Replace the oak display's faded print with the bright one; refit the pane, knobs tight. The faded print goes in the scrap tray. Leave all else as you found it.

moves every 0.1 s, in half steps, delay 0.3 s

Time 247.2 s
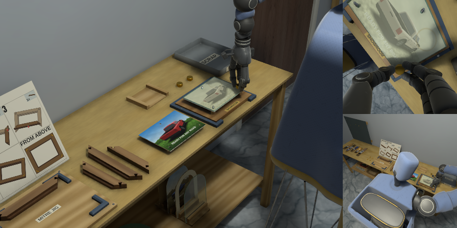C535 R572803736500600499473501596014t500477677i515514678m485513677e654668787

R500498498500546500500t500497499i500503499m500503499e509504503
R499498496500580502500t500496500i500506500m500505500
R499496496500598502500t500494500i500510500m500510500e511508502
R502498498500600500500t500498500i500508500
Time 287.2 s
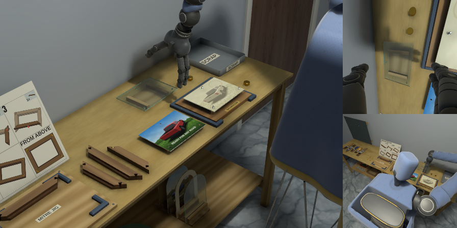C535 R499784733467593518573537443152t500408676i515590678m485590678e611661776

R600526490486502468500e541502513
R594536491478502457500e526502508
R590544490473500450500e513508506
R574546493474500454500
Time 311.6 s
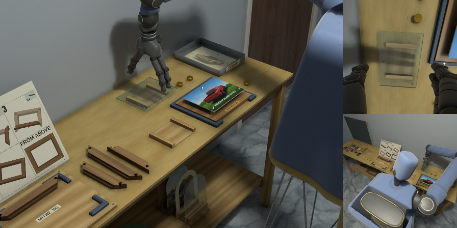C535 R480798735499600500580501440152t500408677i515590678m485590678e579668760

R499506496
R500502498
hold
hold
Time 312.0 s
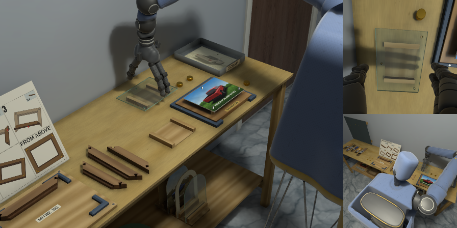C535 R480803735500600500580500440152t500408677i515590678m485590678e577671759

hold
R500514498500500498500
R500530498497500496500
R500536498497500496500
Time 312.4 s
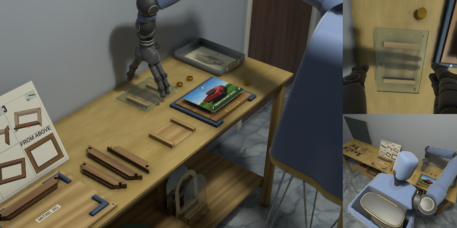C535 R480804735500600500580500440152t500408677i515590678m485590678e577671759

R502528500
R504522497
R502516498
R500508498
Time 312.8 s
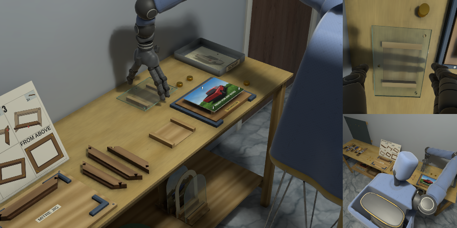C535 R480809735502600498580498440152t500408677i515590678m485590678e575675759

hold
hold
hold
Rt500505500i500495500m500495500
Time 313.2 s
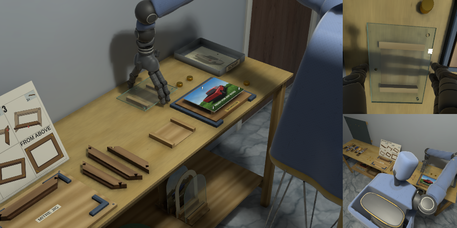C535 R480813735502600498580497440152t500408677i515590678m485590678e574678759

hold
Rt500504500i500495500
Rt500504500i500496500m500497500
Rt500499500i500495500m500496500
Ri500501500
Rt500503501i500498501m500499500
Rt500512503i500493502m500497501
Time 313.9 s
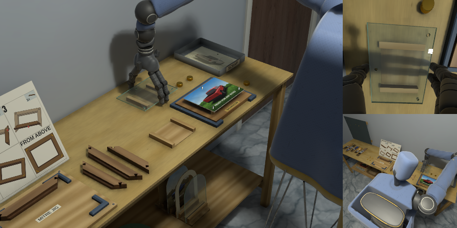C535 R480813735502600498580497440149t500413677i515584678m485585679e574678759

Rt500518505i500488503m500492503
Rt500517504i500487503m500489503
Ri500486503m500487503
hold
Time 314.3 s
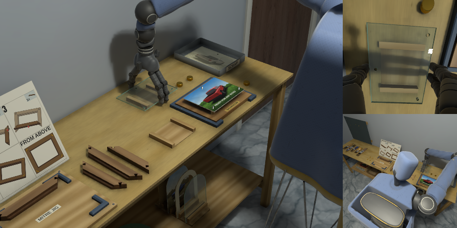C535 R480813735502600498580498440147t500414677i515583678m485583678e574678759

R502490498
R502478498m500488503
R500454498
R502428498
R519420495e521452504
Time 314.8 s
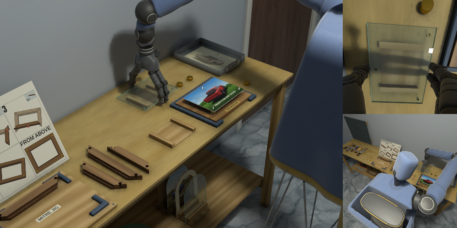C535 R480812735502600498580498440145t500415677i515582678m485582679e575678759

R549430489500502498500e540456517
R577452488e559466532
R594478490
R601496488
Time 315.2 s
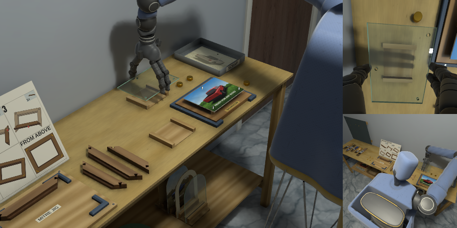C535 R483799735502600499580498440145t500415677i515582678m485582679e578670760

R601500488
R601498488
R601498486500502498500e571498536
R603498486e573496534
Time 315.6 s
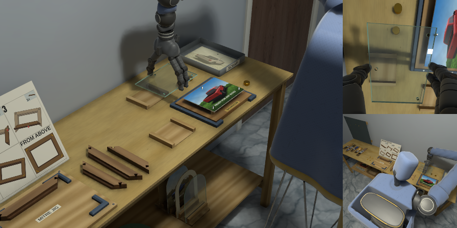C535 R502795732502600499580498439145t500415677i515582678m485582679e592664767

R603498486e575496531
R601498488e577502531
R601498488498502498500e578504529
R589506488
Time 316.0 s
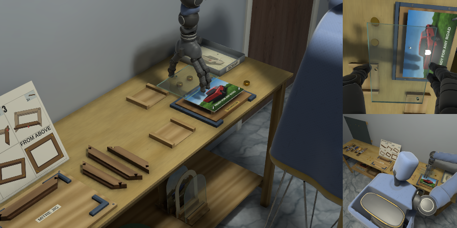C535 R524795730501600499579498439145t500415677i515582678m485582679e608663775

R567522490
R539532493
R516528497
R506518497
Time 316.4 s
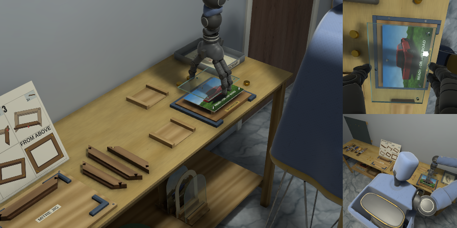C535 R543796728501600498578498438145t500415677i515582678m485582679e624663781

R502508498
R501502496
R500500498
hold
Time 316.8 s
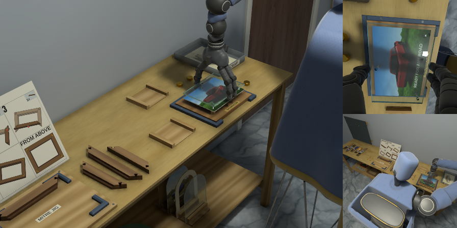C535 R547802727502600498578497438145t500415677i515582678m485582679e626668782

R500498498
hold
hold
hold
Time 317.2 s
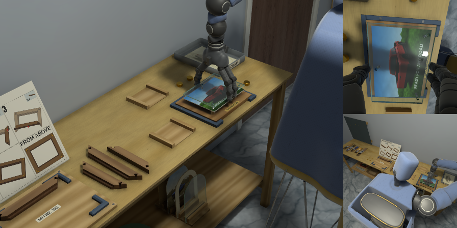C535 R547803728502600498578497438145t500415677i515582678m485582679e626668782

R502500498
R502504498500500502500
R502508498
R502510498
R499512496
R499512496
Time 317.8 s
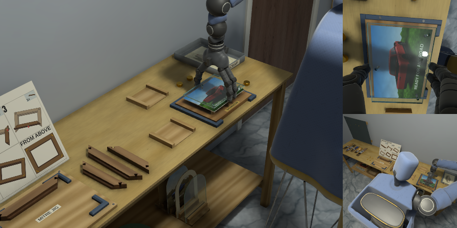C535 R547804727502600498578497438145t500415677i515582678m485582679e626669783

hold
hold
hold
hold
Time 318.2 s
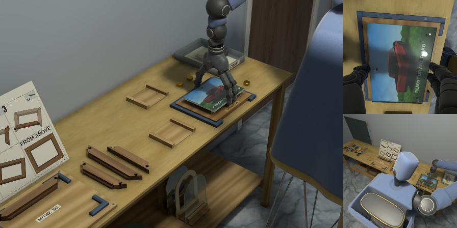C535 R547807727501600498578498438145t500415677i515582678m485582679e626671783

R500500498t500508502i500493502m500494502
Rt500501500i500500501m500500501
Rt500499500i500501500m500501500
Rt500497500i500502500m500502500
Rt500496500i500503500m500503500
hold
Ri500502500
Ri500501500m500501500
R502490498i500501500e504492499
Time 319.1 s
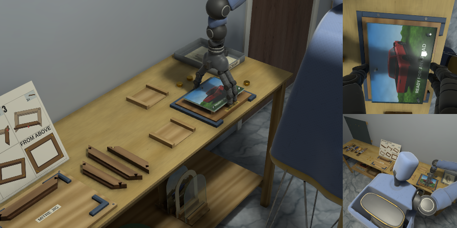C535 R547807727501600498578498438152t500411677i515587678m485587679e626672783

R500478498
R499470496
R501472496
R502480498
hold
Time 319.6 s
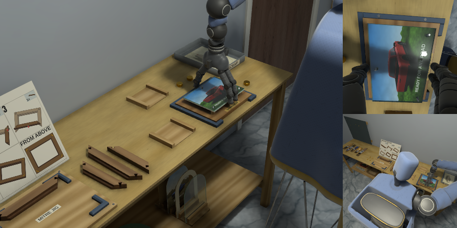C535 R547805728501600498578498438152t500410677i515588678m485588679e626670783

hold
hold
R498472498502500502500t500508500i500492500m500493500
R492444503505502505500t500512500i500488500m500489500
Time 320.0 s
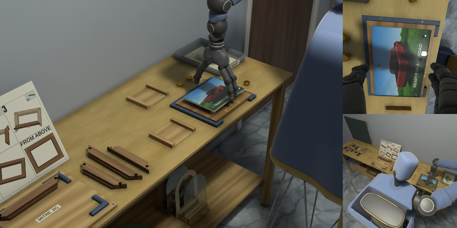C535 R547802727501600498578498438152t500410677i515589678m485588679e627668783

R475428519514506520500t500511499i500489499m500490499e536462498
R457432534522508535500t500508499i500489499m500490499e545466500
R442442549525508538500t500506500i500489500m500490500
R431456557522508533500t500506500i500487500m500488500
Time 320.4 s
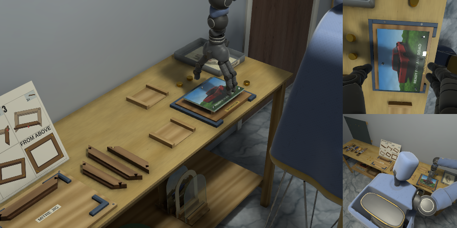C535 R546795729498600500578502437137t500419677i515579678m485579679e629665782

R424480562511510518500t500506500i500487500m500488500
R418500565500510502500t500507500i500488500m500489500e469510495
R418522565487510482500t500508500i500487500m500488500e437512489
R423540560478508469500t500508500i500487500m500488500
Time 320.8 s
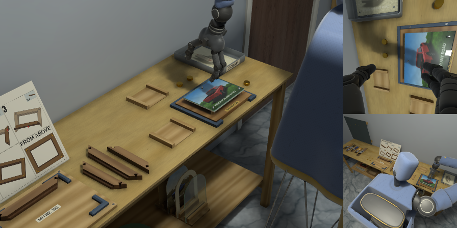C535 R533784740475595517570530435116t500428677i515565678m485567678e635659782

R438558550478508467500t500509500i500488500m500488500
R455570534481506473500t500509500i500488500m500488500
R477566518489502486500t500510500i500488500m500488500
R493552505497500496500t500510500i500488500m500488500
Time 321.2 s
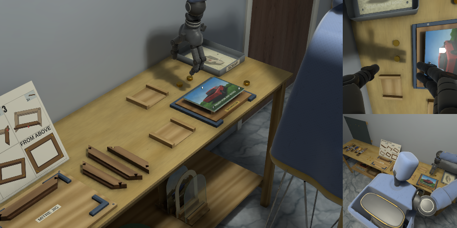C535 R517791754490599507569512428092t500437677i515550678m485552678e622662780

R504532497t500510500i500495500m500488500
R503518495t500512500i500495500m500495500e492512499
R499510496t500512500i500496500m500495500
R498506498t500512500
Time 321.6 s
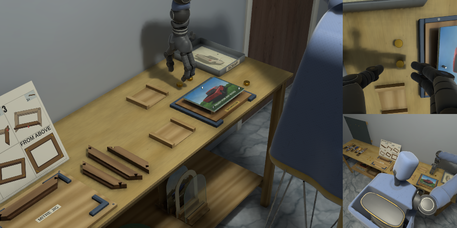C535 R512804758500600499568499427066t500448677i515536678m485538678e610671778

R500502498t500501500i500499500
R502500498t500505499i500495499m500494499
Rt500502500i500499500m500499500
Rt500508498i500496499m500496499
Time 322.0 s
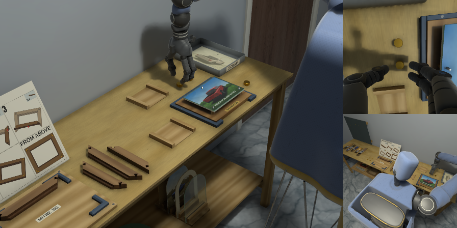C535 R512807757500600500568500427047t500462677i515532678m485532678e608673778

Rt500502500i500502500m500502500
Rt500502500
R500500498t500500501i500503501
R498514500
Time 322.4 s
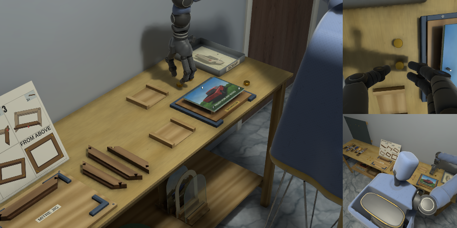C535 R513807757500600500568500427042t500465676i515530677m485530678e609673778

R498530500
R498534500
R500528500
R500514498
hold
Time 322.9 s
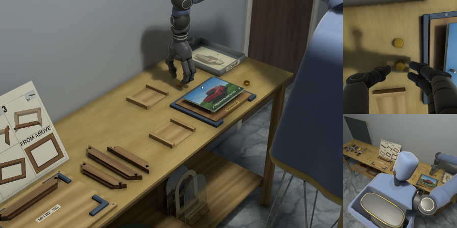C535 R512810758500600500568500427042t500467677i515532678m485531678e608675778

hold
hold
Rt500504500i500496500m500496500
Rt500505500i500495500
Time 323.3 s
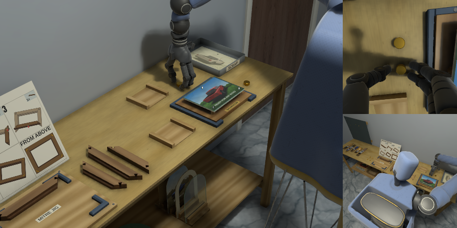C535 R512814758500600500568500427042t500467677i515532678m485531678e607678778

Rt500505500i500495500m500496500
Rt500505500i500495500m500496500
Rt500505500i500495500m500496500
Rt500505500i500495500m500496500
Rt500505500i500495500m500496500
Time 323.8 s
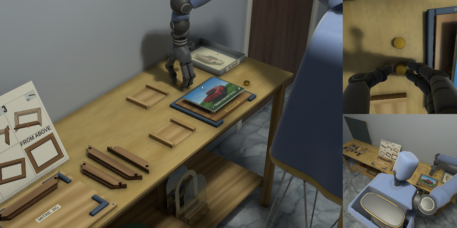C535 R512815758500600500568500427035t500471677i515529678m485528678e607678778

Rt500505500i500495500m500496500
Rt500505500i500495500m500496500
Rt500505500i500495500m500496500
Rt500499500i500499500m500496501
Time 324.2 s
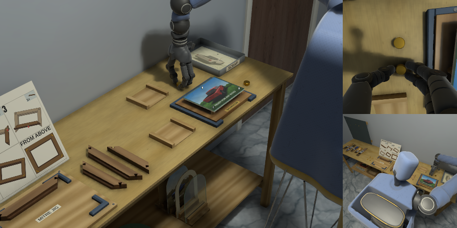C535 R512815758500600500568500427023t500477677i515522678m485523678e607678778

Rt500501499i500498499m500501500
Rt500507498i500494498m500497499
Rt500514495i500491497m500494497
R502492498t500516494i500488496m500490496
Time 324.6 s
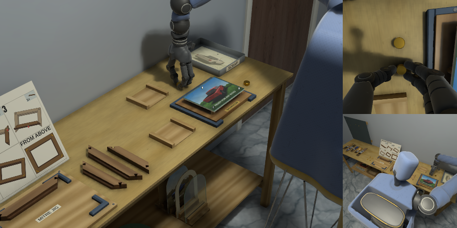C535 R512814758500600500568500427017t500480677i515520679m485520678e607678778

R502472498m500489496
R501446496500494500500i500487495
R503418493500474500500e509448492
R506402487500450500500e512428488
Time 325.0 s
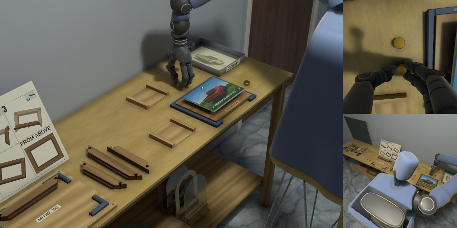C535 R512814758500600500568500427014t500483676i515519678m485519678e607678778

R519420468502426500500
R533452447502408498500
R543480435500398498500
R545492431500396498500e509466492
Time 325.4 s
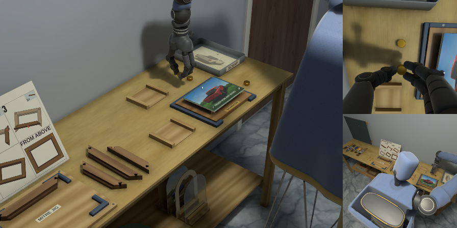C535 R513800757499600500580500440014t500483676i515518678m485519678e610667777

R548498428500398498500e504466489
R548496425500398498500e502470489
R548498425500398498500e506484497
R548498427500398498500e510510508
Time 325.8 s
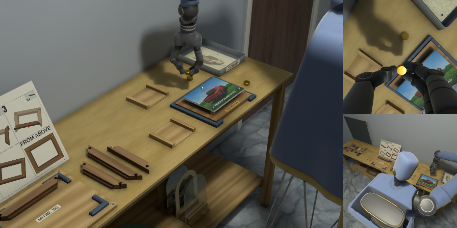C535 R521794745499600501600500507014t500483676i515518678m485519678e613657775

R548498427500396498500
R548498428498396498500
R546496427498398498500
R548498427500398498500e488482488
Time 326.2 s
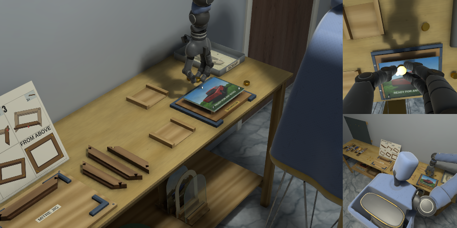C535 R529794732499600501575500566014t500483676i515518678m485519678e614653774

R546498427500400498500e483480485
R543500432500404498500e483486487
R535508447500424498500e484500493
R524518463500448500500e486510499
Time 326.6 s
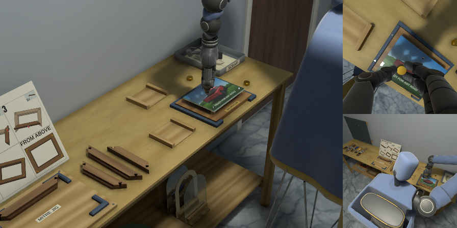C535 R539794717499600500510500600014t500483676i515518678m485519678e613650772

R514520477498472500500e490516502
R504516489498488500500
R501510496
R502506498
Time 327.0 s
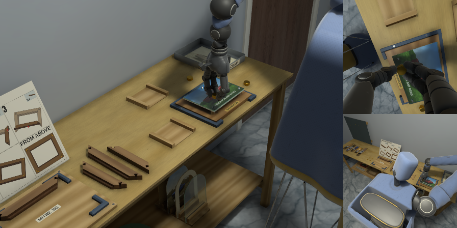C535 R548796703500600500447499585014t500483676i515518678m485519678e608648769

R502502498
R500500498
hold
hold
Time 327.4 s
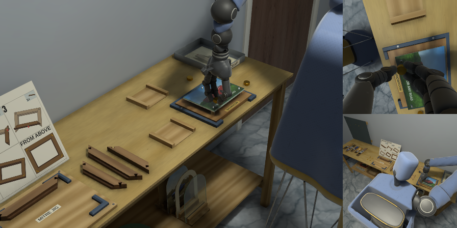C535 R549799702499600499442500582014t500483676i515518678m485519678e607650770

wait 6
R495498493500492500500
R490500488500486500500
R485500484500484500500
R487502486500484500500
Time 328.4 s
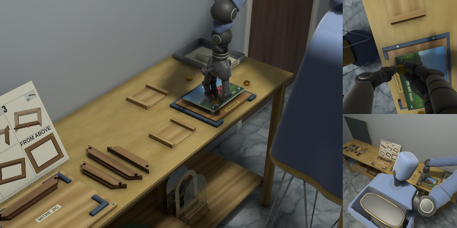C535 R548799702499600499443500582014t500483676i515518678m485519678e607651770

R492504491
R497506496500496500500
R500508498
R502508498
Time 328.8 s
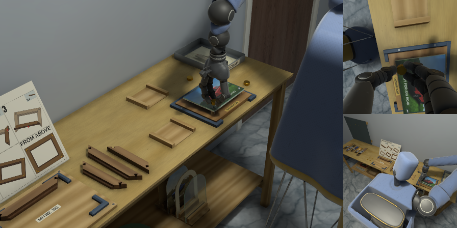C535 R546800700500600499434500575014t500483676i515518678m485519678e603651769

R501504496
hold
hold
R499498496500540500500e503506504
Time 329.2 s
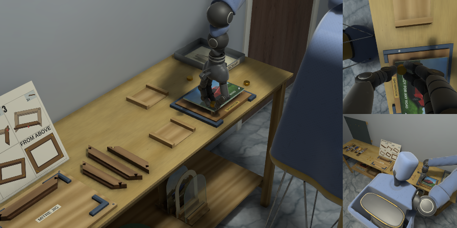C535 R546802700500600499433501574014t500482676i515518678m485519678e602653769

R497498496500580500500
R497498496500596502500
R497498496500598502500e503520508
R497498496500598500500
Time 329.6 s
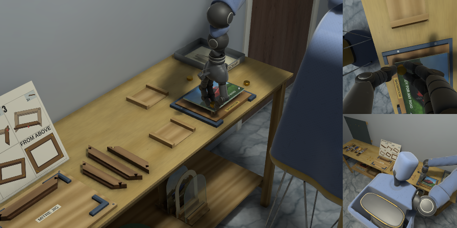C535 R545802700499600499448500585013t500482676i515518678m485519678e602653769

R496498499500598500500e501514506
R496498499500598500500m500489496
R498498498500600500500e503516508
R498500500500598502500
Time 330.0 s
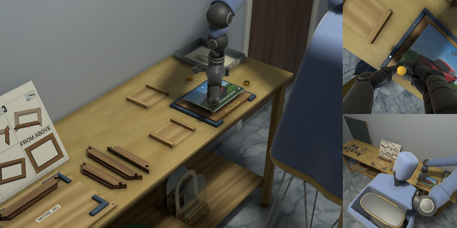C535 R545802700499600500516500599013t500483676i515518678m485519678e602656770

R498498500500598502500e505516507
R498498500500598500500i500489497
R498500500500598500500e503516506
R500498500500598500500
